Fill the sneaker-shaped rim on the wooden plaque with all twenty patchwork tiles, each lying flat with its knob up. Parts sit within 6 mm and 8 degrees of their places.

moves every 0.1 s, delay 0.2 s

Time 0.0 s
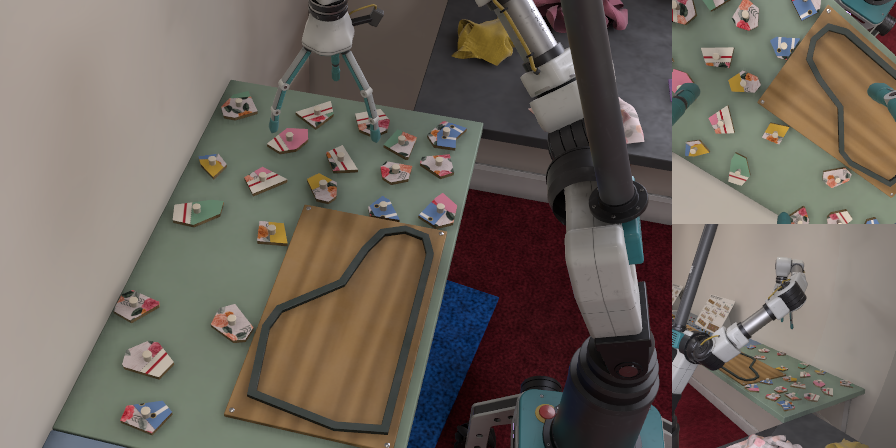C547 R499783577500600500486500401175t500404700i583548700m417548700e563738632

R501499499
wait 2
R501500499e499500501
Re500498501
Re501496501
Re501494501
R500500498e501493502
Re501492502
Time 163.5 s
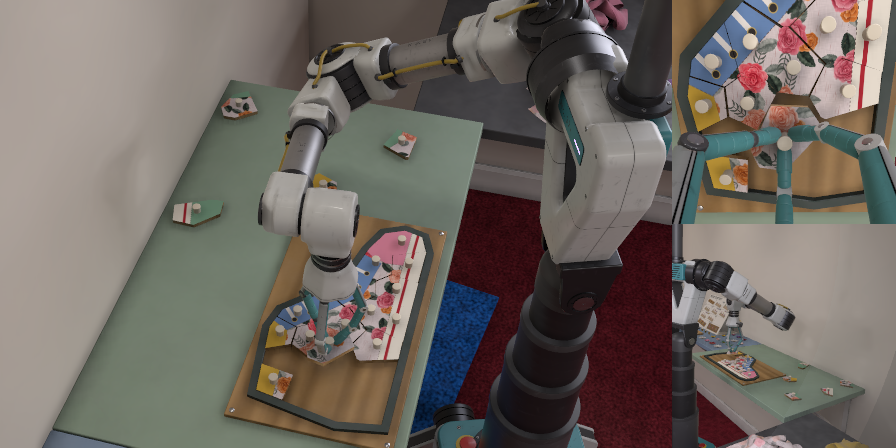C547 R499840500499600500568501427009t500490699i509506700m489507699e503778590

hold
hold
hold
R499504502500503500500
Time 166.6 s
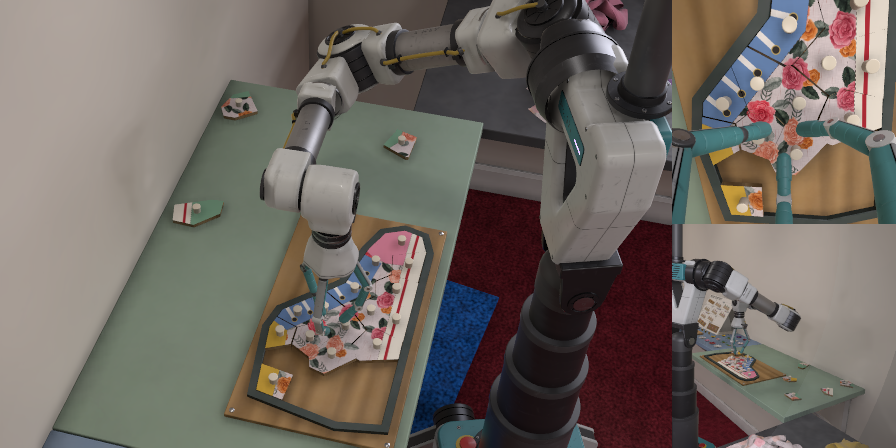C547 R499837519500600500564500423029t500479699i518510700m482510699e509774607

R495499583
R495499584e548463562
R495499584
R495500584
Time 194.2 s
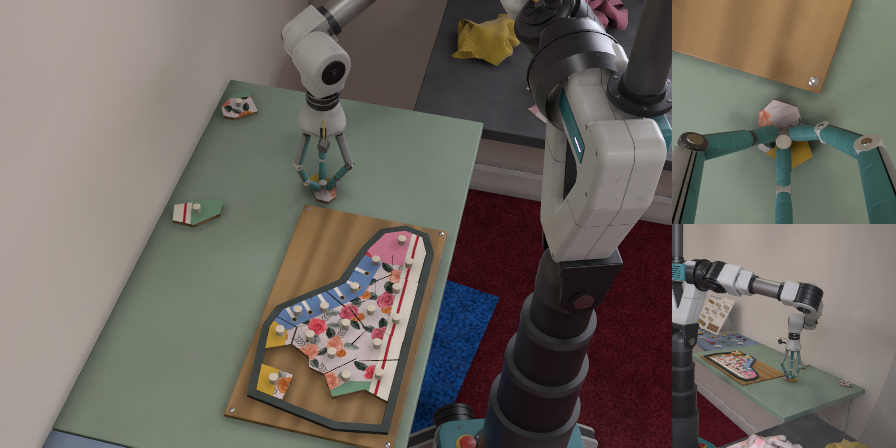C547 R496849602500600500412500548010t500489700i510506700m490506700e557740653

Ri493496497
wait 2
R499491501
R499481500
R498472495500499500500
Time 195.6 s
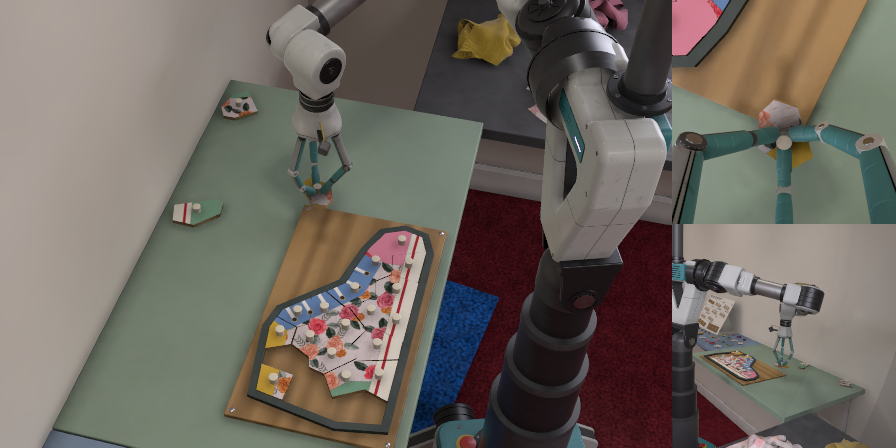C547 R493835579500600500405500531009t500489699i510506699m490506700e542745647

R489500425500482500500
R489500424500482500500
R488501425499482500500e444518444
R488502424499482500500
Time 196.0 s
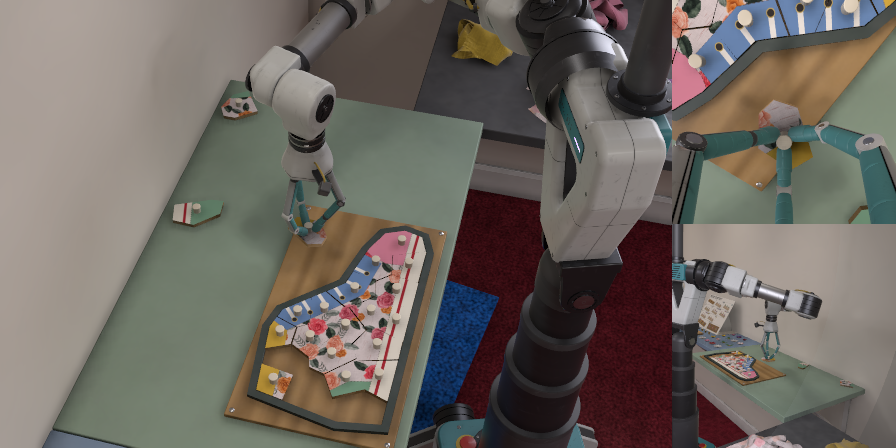C547 R489835554500600501401500511009t500489699i510506699m490506700e522754632

R488502425499483500500
R489503424500483500500
R489503426500483500500
R490504432500484501500
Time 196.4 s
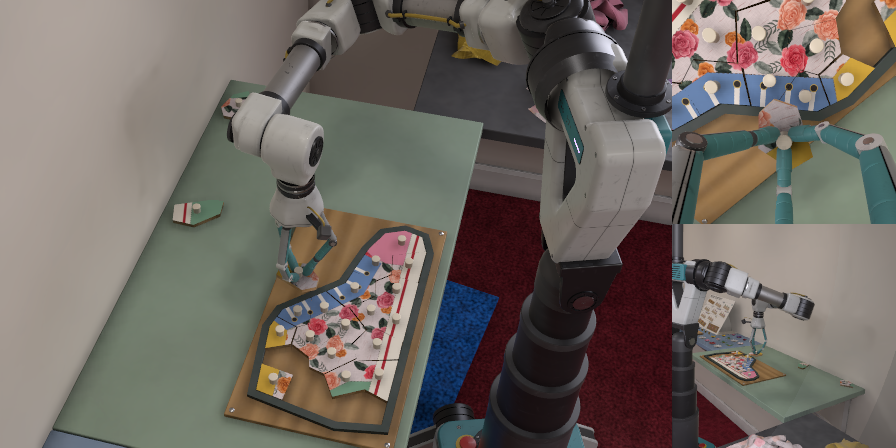C547 R485835528500600500400500490009t500489699i510506699m490506700e505759612

R491505442499486501500
R493510458499490501500
R495515472499493500500
R497520486
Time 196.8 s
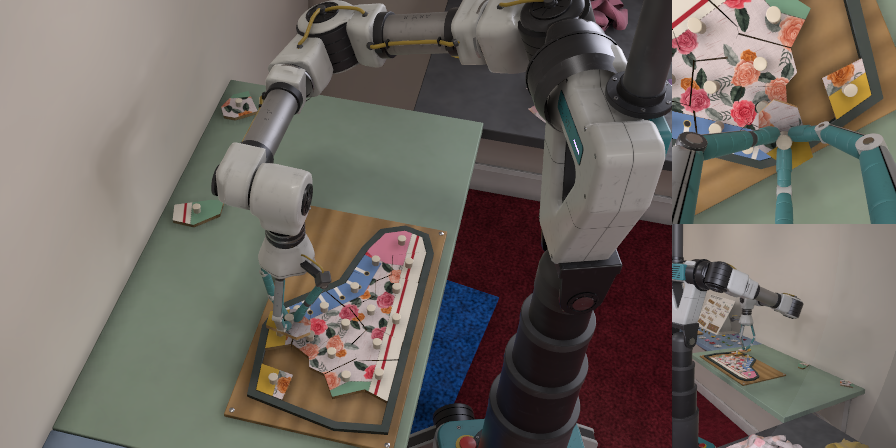C547 R482836503500600501404500471009t500489699i510506699m490506700e496762593

R498521495
R499517500m507495497
R499510501
hold
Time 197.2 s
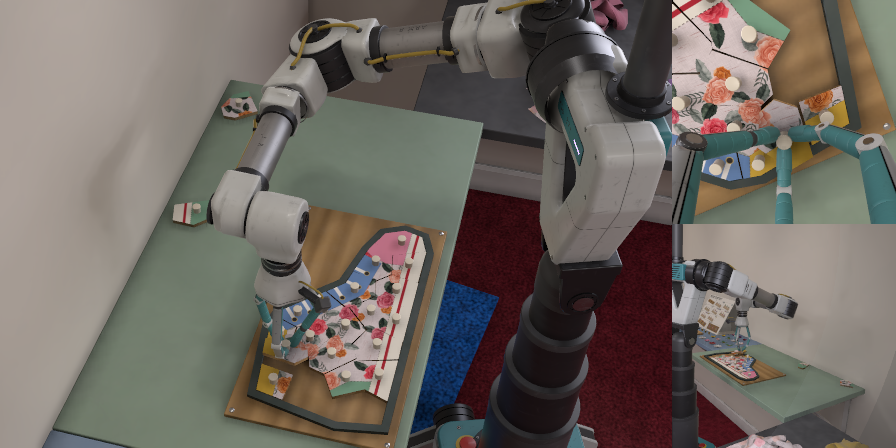C547 R481842500500600500405500468009t500489699i510506699m490506700e495765589

hold
hold
R499504501
R499507500
R499510500
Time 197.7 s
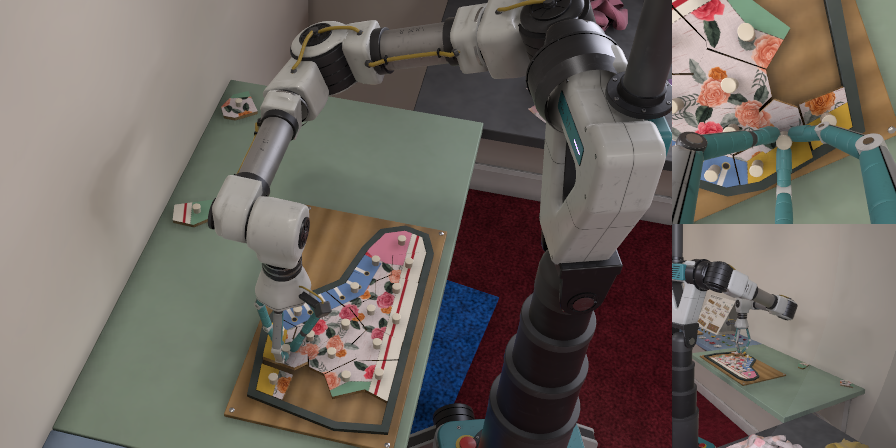C547 R481843500500600500405500468009t500489699i510506699m490506700e496765589

R499511500
R498510501
R497508502
R496506502
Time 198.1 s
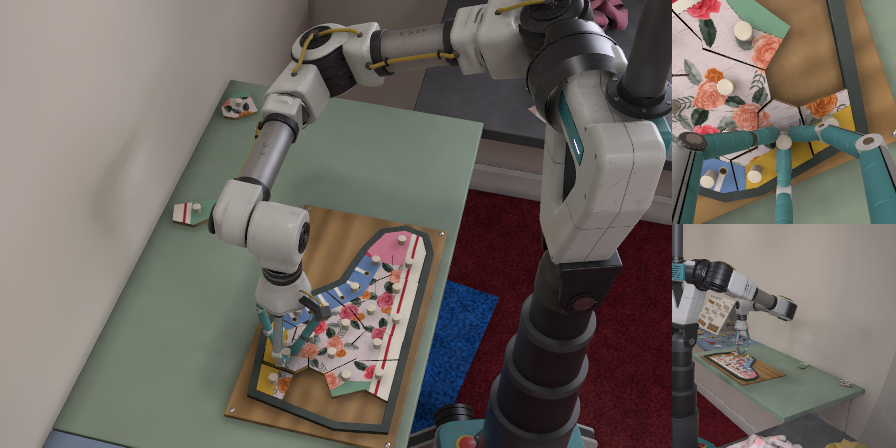C547 R481846500500600500405500468009t500489699i510506699m490506700e496766589

R497504502t500504499i495497498m505496498
Rt500501499i498499499m502499499
Rt500499500i501500500m499500500
Rt500499500i501501500m499501500
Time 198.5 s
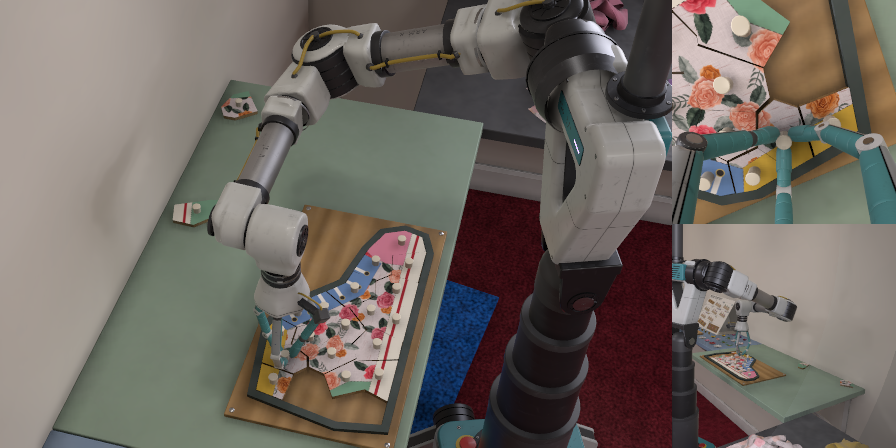C547 R481847500500600500405500468011t500488699i510506699m490506700e496767589

Rt500498500i502501500m498501500
Rt500498500i502501500m498501500
Rt500496500i504502500m496503500
Rt500496500
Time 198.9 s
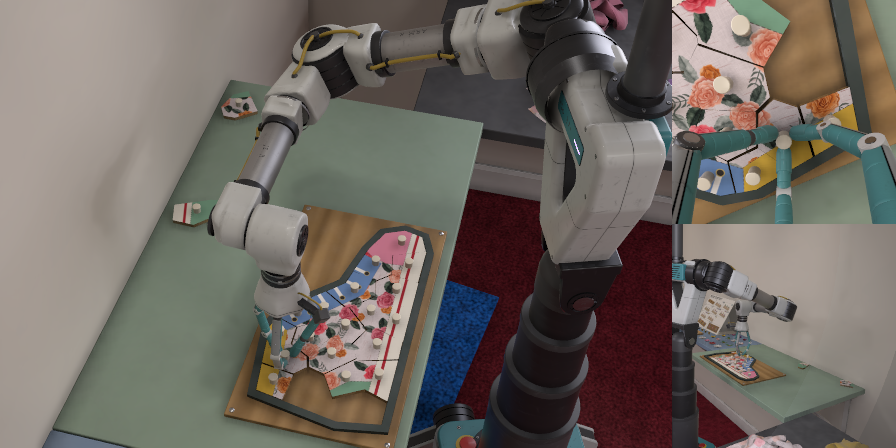C547 R481847500500600500405500468016t500486699i512507699m488507700e496767589

hold
Ri501501500m499500500
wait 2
R499492501t500497500i503502500m497502500
R499482502
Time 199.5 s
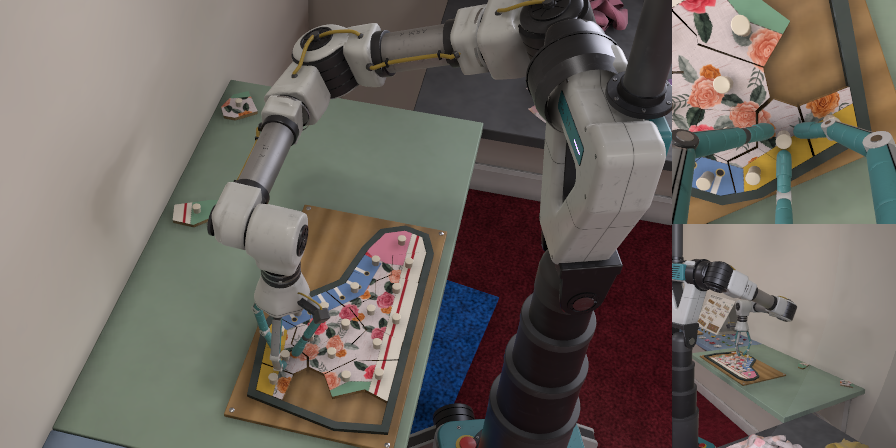C547 R481847500500600500405500468023t500482699i515509699m485509700e496767589

R498476506500504500500i502501500
R497476512500511500500
R495484524500522500500
R492491536500533500500
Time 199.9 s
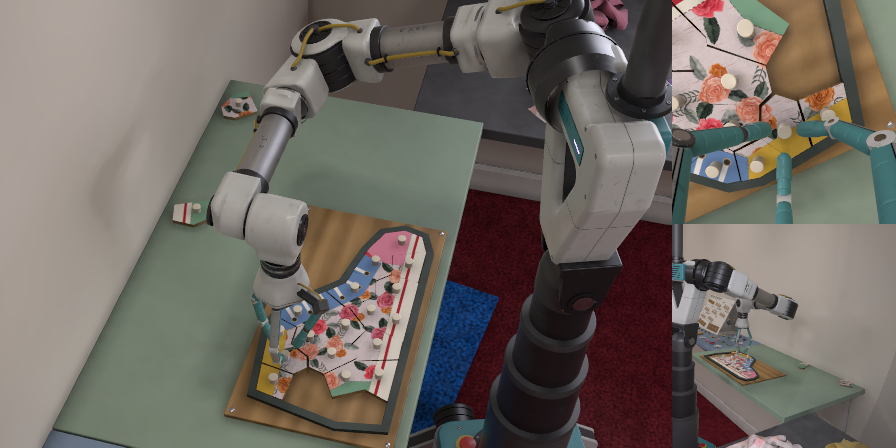C547 R480840501499600500404500472029t500479699i518510700m482511700e496763591

R490497548500544500500
R489499555500552500500
R489500559500556500500
R489499561500557500500
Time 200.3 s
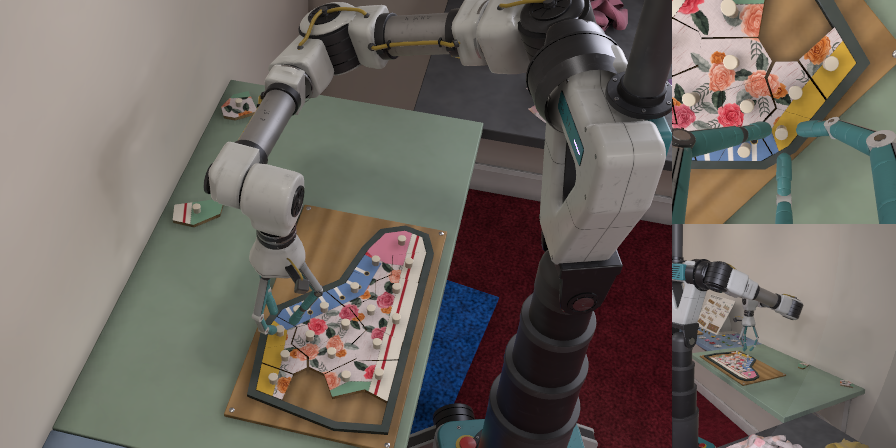C547 R477837518499600500403499526029t500479699i518510700m482511700e501763603

R488499561499557500500
R488500561499557500500
R488500561499557500500
R488500560500558500500
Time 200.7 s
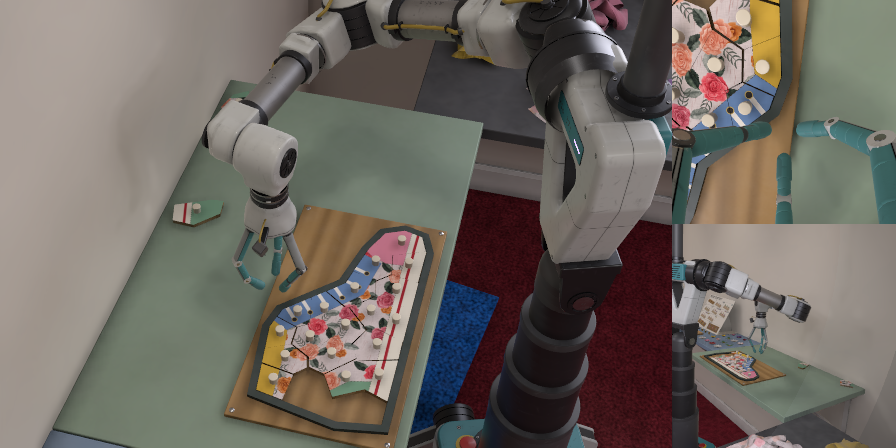C547 R474836536499600500434499575029t500479699i518510700m482511700e511761618

R488500561500558500500
R488501561500558500500
R489501561500557500500
R488501561499557501500
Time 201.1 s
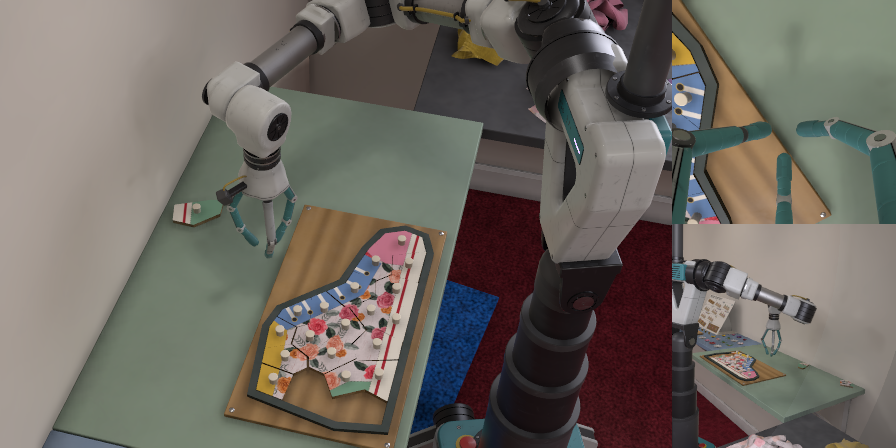C547 R471836556499600500496500600029t500479699i518510700m482511700e521759630

R488501560499557501500
R488501561499558501500
R488501561499558500500
R488501561499558500500
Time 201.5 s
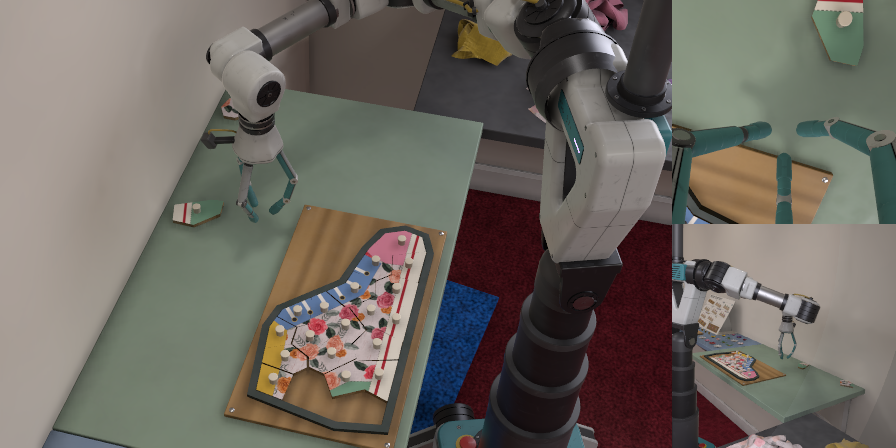C547 R467836579498600500566501576029t500479699i518510700m482511700e531756639

R488502561499557500500
R488502561499557501500
R488503561499557500500
R488503561499557501500
